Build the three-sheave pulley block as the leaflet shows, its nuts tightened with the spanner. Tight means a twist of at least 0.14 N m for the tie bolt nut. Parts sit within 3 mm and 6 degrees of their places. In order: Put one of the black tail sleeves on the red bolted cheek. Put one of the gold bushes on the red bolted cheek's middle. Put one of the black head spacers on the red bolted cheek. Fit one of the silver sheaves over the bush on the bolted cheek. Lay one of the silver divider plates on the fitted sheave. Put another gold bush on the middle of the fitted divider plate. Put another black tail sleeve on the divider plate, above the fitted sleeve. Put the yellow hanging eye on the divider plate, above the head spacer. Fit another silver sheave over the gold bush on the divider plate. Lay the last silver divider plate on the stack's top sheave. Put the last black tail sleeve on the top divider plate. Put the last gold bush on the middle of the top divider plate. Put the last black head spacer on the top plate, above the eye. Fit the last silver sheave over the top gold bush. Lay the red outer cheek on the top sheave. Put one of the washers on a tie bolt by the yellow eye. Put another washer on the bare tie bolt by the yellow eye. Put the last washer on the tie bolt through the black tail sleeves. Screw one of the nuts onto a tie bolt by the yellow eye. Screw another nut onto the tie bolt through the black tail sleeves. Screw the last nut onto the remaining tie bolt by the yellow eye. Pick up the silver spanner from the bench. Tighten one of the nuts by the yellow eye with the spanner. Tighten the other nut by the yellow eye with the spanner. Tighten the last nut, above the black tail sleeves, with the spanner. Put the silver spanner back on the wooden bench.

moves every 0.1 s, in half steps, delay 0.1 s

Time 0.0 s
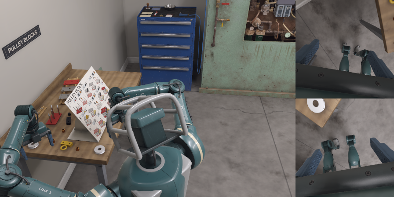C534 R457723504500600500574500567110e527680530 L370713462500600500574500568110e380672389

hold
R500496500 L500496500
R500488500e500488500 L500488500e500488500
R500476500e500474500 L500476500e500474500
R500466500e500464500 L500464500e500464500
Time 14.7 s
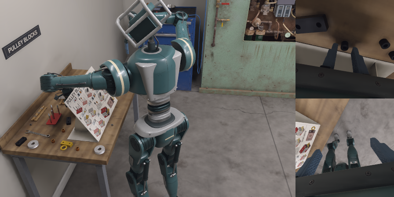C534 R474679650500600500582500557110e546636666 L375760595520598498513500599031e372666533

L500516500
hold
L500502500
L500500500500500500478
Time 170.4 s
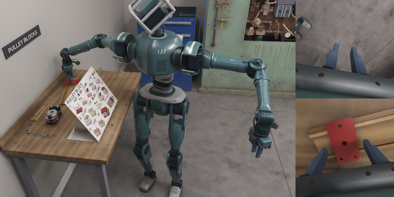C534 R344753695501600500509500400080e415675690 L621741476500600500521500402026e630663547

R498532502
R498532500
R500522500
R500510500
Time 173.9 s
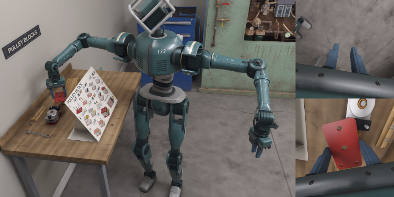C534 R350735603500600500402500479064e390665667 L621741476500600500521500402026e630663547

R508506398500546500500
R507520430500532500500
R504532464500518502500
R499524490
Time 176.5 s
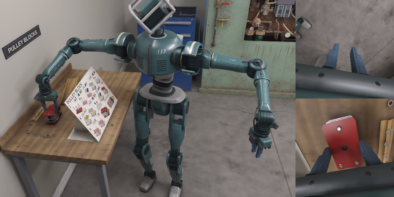C534 R340745585500600500400500509064e379663643 L621741476500600500521500402026e630663547

R502506500
hold
hold
hold
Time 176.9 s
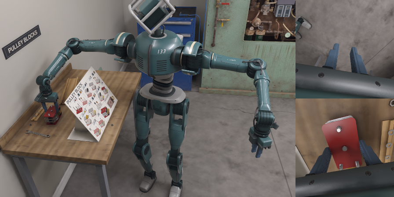C534 R340747585500600500400500509064e379663642 L621741476500600500521500402026e630663547

R500500500500500500510
R500500500500500500509
hold
hold
R500488500
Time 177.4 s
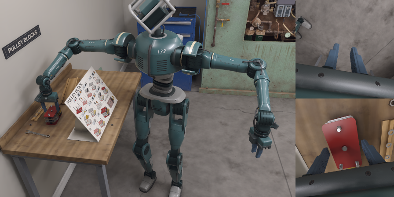C534 R340747585500600500400500509073e379663642 L621741476500600500521500402026e630663547

R500464500
R496448504500488500460
R489450507500466500460
R483464508500448498466
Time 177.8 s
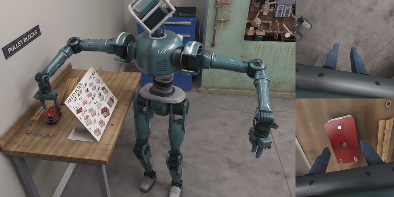C534 R340742585500600500400500508068e380663644 L621741476500600500521500402026e630663547

R479484510502440498500
R479496510502436498500
R481500510500434498500
R479500512500434498500
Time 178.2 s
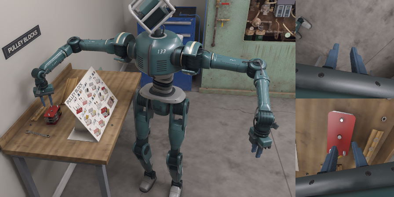C534 R336736587501600501406501465030e380662644 L621741476500600500521500402026e630663547

R479502512502434498500
R479502510502434500500
R479500510502434500500
R479500512502434500500e497494490 Le502500500
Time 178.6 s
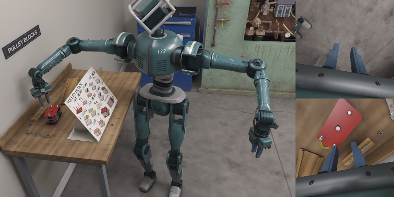C534 R332736589502600502434503425030e379663642 L621741476500600500521500402026e630663547

R479500512502434498500
R479498510502434498500
R479500512502434500500
R477500512502434500500
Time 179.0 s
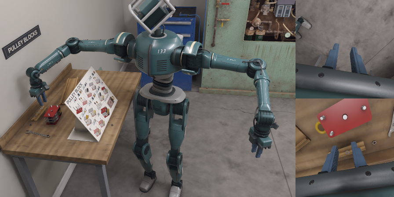C534 R327736592501600504477505403030e379662640 L621741476500600500521500402026e630663547

R477500512502434500500
R479500510502434500500
R479500510502434500500
R479500510502434500500
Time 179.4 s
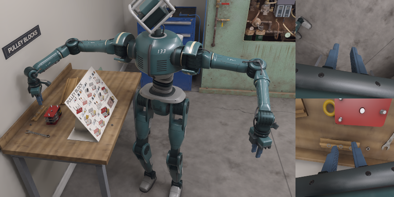C534 R322736594499600506525506403030e378662638 L621742476500600500521500402026e630663547

R477500512500434502500
R477500510500436502500
R477502512502436502500
R479506510502434502500
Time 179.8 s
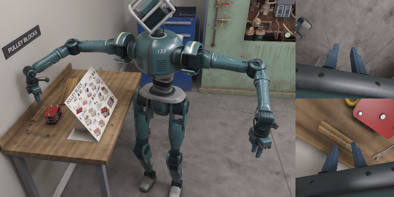C534 R318736596496600505563506422030e378663638 L621742476500600500521500402026e630663547

R479514510502434502500
R479534508502438502500e496504483
R481560508500442500500
R485568505500458500500
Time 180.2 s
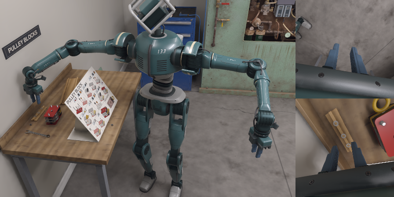C534 R313740599492600503593508465030e378664636 L621742476500600500521500402026e630663547

R494564503500478500500
R498544500500492502500
hold
R500502500
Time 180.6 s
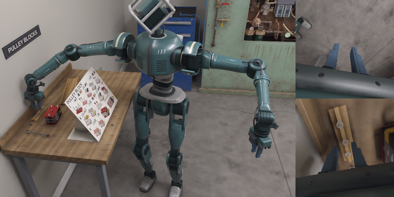C534 R311752599492600501598508485030e378669630 L621741476500600500521500402026e630664547

hold
hold
R500518500
R500532500500498500500
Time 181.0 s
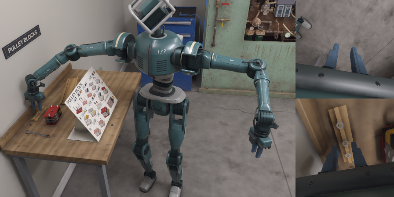C534 R311753599491600501598509485030e378669630 L621741476500600500521500402026e630664547

R500534500
R500524500
R500512500
hold
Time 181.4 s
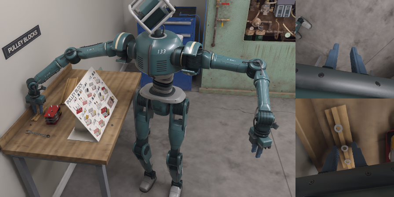C534 R311759599491600501599509486030e378673627 L621741476500600500521500402026e630664547

hold
R500500500500500500483
hold
hold
hold
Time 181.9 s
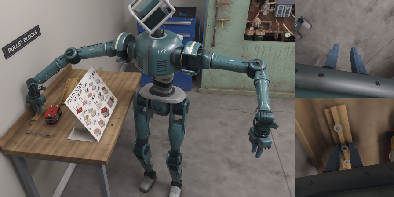C534 R311759599491600501599509486016e378673627 L621742476500600500521500402026e630664547

hold
hold
R500478500500500500497
R504454500500496500500
R516430500500486500500
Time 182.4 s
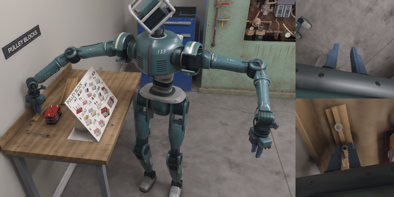C534 R311756599491600501599509486015e378672627 L621741476500600500521500402026e630664547

R534422497500474500500
R555434498500460500500
R573456497500446498500
R581478496500440498500
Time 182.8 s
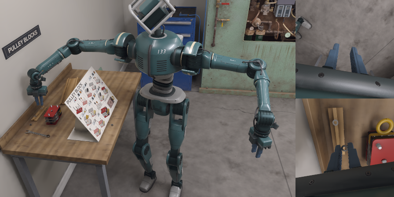C534 R318743599491600500599509504015e379664642 L621742476500600500521500402026e630664547

R581492494500440498500
R581500494500440500500
R577500496500444500500
R561500496500456498500
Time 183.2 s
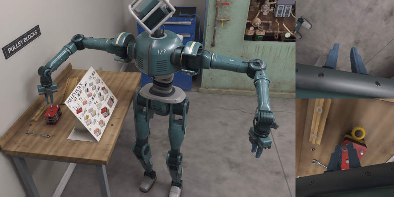C534 R337740598492600496586509551015e384663656 L621742476500600500521500402026e630664547

R543502496500468498500
R522502498500482498500
hold
hold
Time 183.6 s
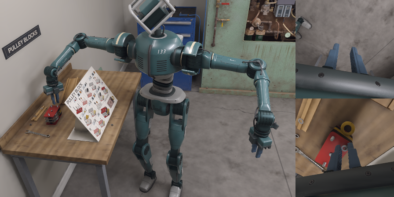C534 R345740598493600494574509567015e386663661 L621742476500600500521500402026e630664547

hold
hold
R507502493
R511504487
R509506489
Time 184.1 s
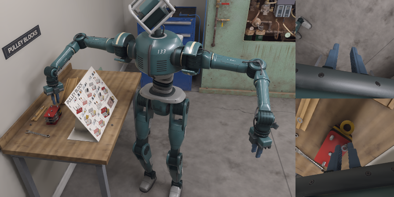C534 R345740597494600494574509567015e386663661 L621741476500600500521500402026e630664547

R502510496
R500510500
R500510500
R500510500
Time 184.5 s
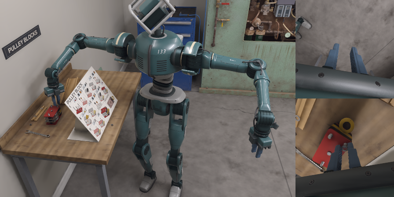C534 R346742596494600494574509567015e386663660 L621741476500600500521500402026e630664547

R500510500
R500508500
hold
hold
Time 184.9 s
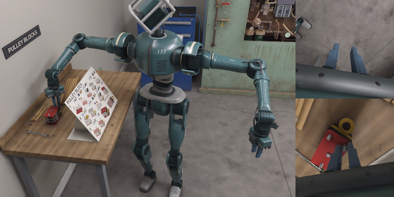C534 R346744596494600494574509567015e385663659 L621741476500600500521500402026e630664547

hold
R500504500
R500510500
R500510500
R500504500
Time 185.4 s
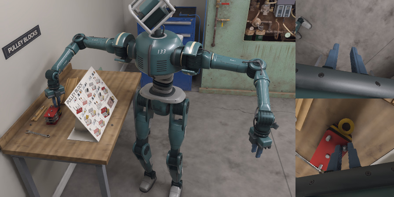C534 R346745596494600494574508567015e385663659 L621742476500600500521500402026e630664547

hold
hold
R500500500500500500508
hold
hold
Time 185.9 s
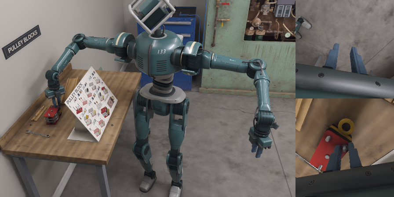C534 R346746596494600494574508567022e385663659 L621742476500600500521500402026e630664547

hold
R500488500
R500470500
R487460505500510500500
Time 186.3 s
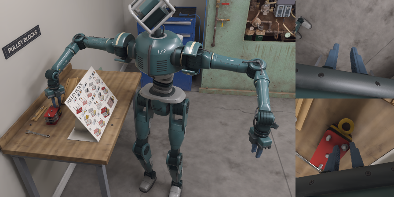C534 R346744596494600494574508567023e385663659 L621741476500600500521500402026e630664547

R466464515500526500500
R443486524500540500500
R428518531500550500500
R422538532500556500500
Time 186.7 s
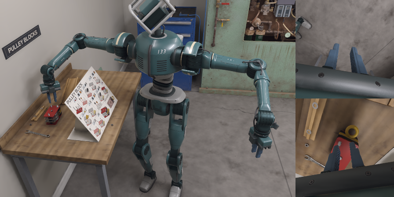C534 R338739599493600496587509549023e385662660 L621742476500600500521500402026e630664547

R422544534500558500500
R424544534500558500500
R426542533500556502500
R435534528502548502500e480510438
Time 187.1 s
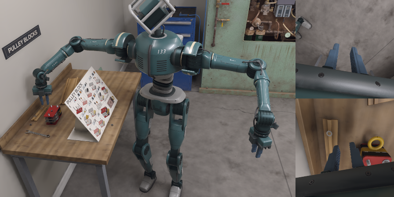C534 R321748607492600499599508509023e382664650 L621741476500600500521500402026e630664547

R452526521502536502500
R469512511500522502500
R489508507
hold
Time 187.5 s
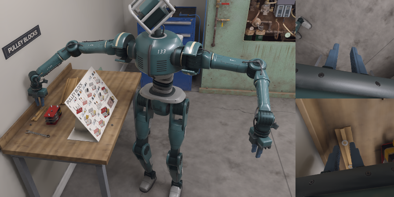C534 R313753610492600501599508486023e379666639 L621742476500600500521500402026e630663547

R500500500
hold
R500508502
R500526502
R500534500
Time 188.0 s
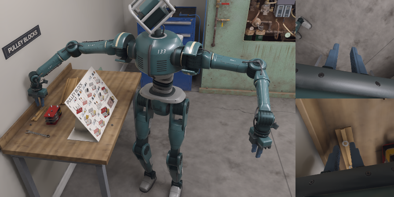C534 R312754611491600501599509486023e379667639 L621742476500600500521500402026e630663547

R500528498
R500518500
hold
hold
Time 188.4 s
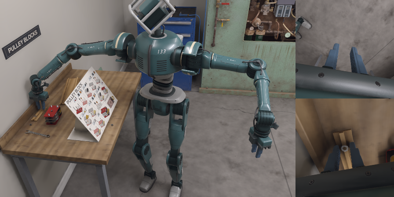C534 R312759611491600501599509486023e378670635 L621742476500600500521500402026e630663547

hold
R500500500500500500490
hold
hold
hold
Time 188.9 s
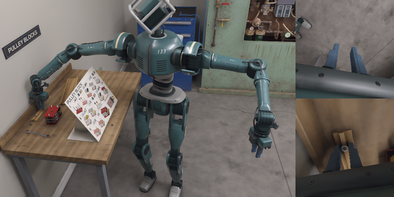C534 R312759611491600501599509486018e378670635 L621742476500600500521500402026e630663547

hold
R500500500500500500496
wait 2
R504476498500498500500
R511452493500492500500
R536440482500476500500
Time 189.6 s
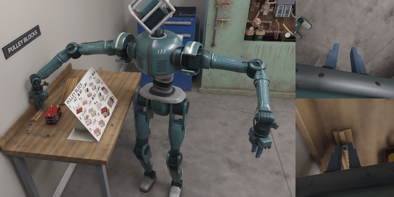C534 R313756610491600501599509487015e378669637 L621741476500600500521500402026e630663547

R566442468500458500500
R582446460500448500500
R585454458500446498500
R570466463500454498500
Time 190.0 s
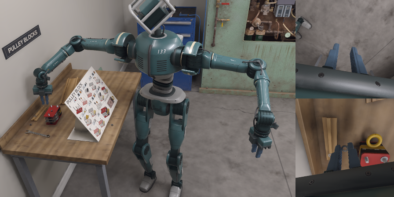C534 R326744603491600498598510518015e382663651 L621741476500600500521500402026e630663547

R549478473500468498500
R527490487500482498500
hold
hold
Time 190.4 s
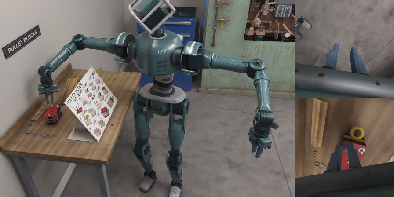C534 R335740599492600497592509537015e384663657 L621742476500600500521500402026e630663547

hold
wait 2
R503502492
R506504484
R505508486
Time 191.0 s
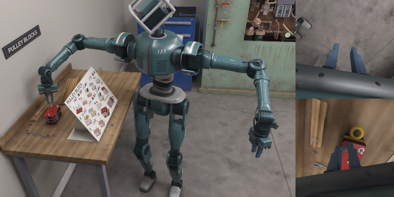C534 R336740598492600497592509537015e384663656 L621741476500600500521500402026e630663547

R503510494
R500510500
R500510500
R500510500
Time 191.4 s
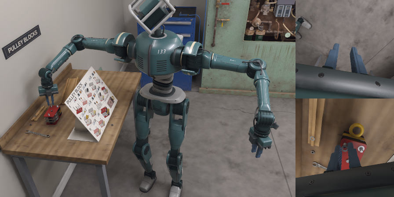C534 R336742597492600497592508537015e383663655 L621742476500600500521500402026e630663547

R500510500
hold
hold
R500500500
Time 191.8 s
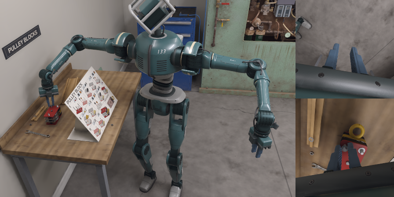C534 R336744597492600497592509537015e383663654 L621742476500600500521500402026e630663547

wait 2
R500506500
R500510500
R500508500
hold
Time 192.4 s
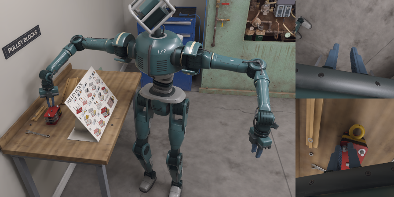C534 R336745597492600497592509537015e383663654 L621742476500600500521500402026e630663547

hold
R500500500500500500510
R500500500500500500508
hold
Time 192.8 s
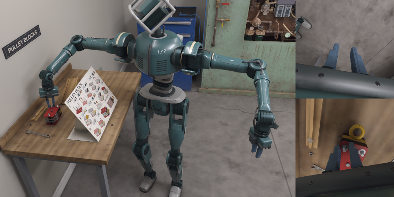C534 R336745597492600497592509537024e383663654 L621742476500600500521500402026e630663547

hold
R500496500
R500480500
R496464500500502500507
